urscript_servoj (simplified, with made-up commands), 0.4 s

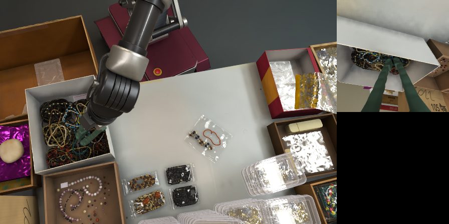R joints 25 82 -37 41 14 49 42, 599 -540 820, -7 -47 -88, 97 18 -17, 4. Torso joints 235. Camera 828 -460 1506, -26 23 -94, 48 87 8
servoj([0.4317, 1.4368, -0.6455, 0.7116, 0.2430, 0.8492, 0.7336])
rq_move(244)
set_torso([0.235])

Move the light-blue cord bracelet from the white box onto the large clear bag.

servoj([0.4350, 1.4511, -0.6442, 0.7013, 0.2431, 0.8439, 0.7389])
rq_move(236)
